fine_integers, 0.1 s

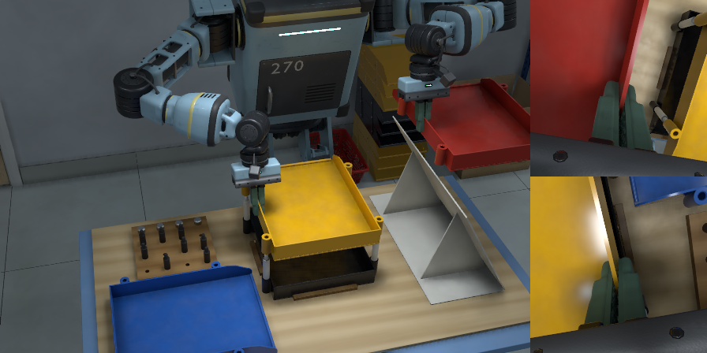R 504 -229 161, 26 0 -97, 0 -100 0, 3. L 497 177 337, 26 0 -97, 0 -100 0, 3. Base. Camera 1759 -515 1240, -77 19 -60, 23 97 0
50360,-22896,16115,31118,51,4092,274,49743,17689,33690,31123,12,4076,274,0,0,0

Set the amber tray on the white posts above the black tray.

50359,-22910,15815,31238,-8,4122,0,49698,17721,33797,31244,-14,4099,35,1,-8,0
